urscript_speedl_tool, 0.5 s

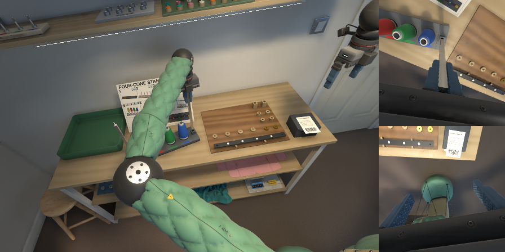R 498 431 552, 0 100 0, 92 0 40, 110. L -66 575 678, 0 100 0, 93 0 36, 12. Base. Camera 855, -8 75 66, 99 11 0

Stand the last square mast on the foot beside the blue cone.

speedl(in_tool([0.000, 0.001, 0.000, 0.00, 0.00, 0.00]), a=5) # right
rq_move(0) # right
speedl(in_tool([-0.002, 0.000, 0.013, 0.00, 0.00, 0.00]), a=5) # left
rq_move(255) # left
set_base([0.000, 0.000, 0.000])
